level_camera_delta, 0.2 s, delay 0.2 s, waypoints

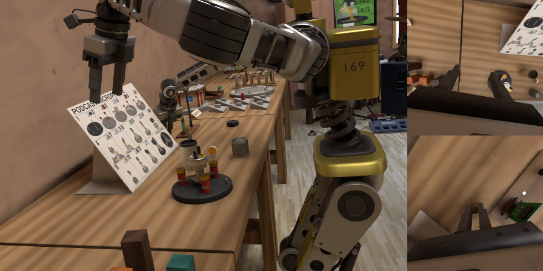R -210 406 1506, -23 92 31, 81 0 58, 15. L -222 109 787, -31 94 13, 39 0 92, 67. Base. Camera 1256, -4 28 96, 99 13 0

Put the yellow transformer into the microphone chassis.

R500470500500500500485 L500501499 B500500500
